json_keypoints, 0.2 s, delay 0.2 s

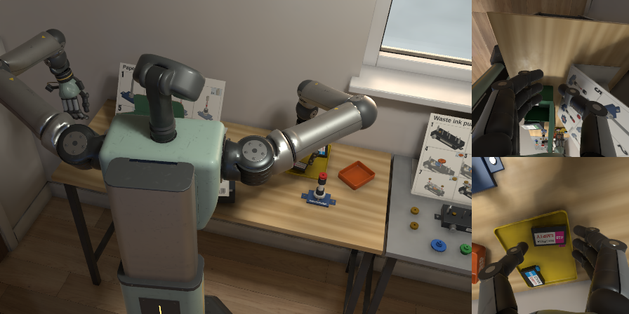R 497 -393 56, 0 2 -100, 35 94 1, 72, tips 0 -46 144, 23 44 147, 0 44 147, -23 44 147. L 513 407 185, -5 -26 -97, 98 -18 0, 24, tips 0 22 145, 23 -20 146, 0 -20 146, -23 -20 146. Base. Camera -951 -254 1430, 72 5 -69, 9 -100 2
{"right": {"points": [496.5, -395.0, 176.1, 480.6, -436.5, 55.4, 512.6, -349.9, 56.8], "thumb": [0.0, -46.0, 144.5], "index": [23.0, 44.2, 146.7], "middle": [0.0, 44.1, 146.7], "ring": [-23.0, 44.1, 146.8]}, "left": {"points": [518.4, 438.3, 300.3, 534.2, 403.4, 184.5, 491.0, 411.4, 184.5], "thumb": [0.0, 21.8, 145.0], "index": [23.0, -19.9, 146.4], "middle": [0.0, -19.9, 146.4], "ring": [-23.0, -19.9, 146.4]}, "base": [0.0, 0.0, 0.000]}

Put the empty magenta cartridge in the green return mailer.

{"right": {"points": [496.7, -394.2, 151.4, 481.1, -435.6, 30.6, 513.1, -348.9, 32.2], "thumb": [0.0, -45.9, 144.7], "index": [23.0, 44.4, 146.7], "middle": [0.0, 43.5, 146.7], "ring": [-23.0, 44.7, 146.8]}, "left": {"points": [518.4, 438.3, 300.4, 534.4, 403.3, 184.5, 490.8, 411.3, 184.6], "thumb": [0.0, 21.8, 144.6], "index": [23.0, -20.2, 146.5], "middle": [0.0, -20.2, 146.5], "ring": [-23.0, -20.2, 146.5]}, "base": [0.1, -0.1, 0.000]}
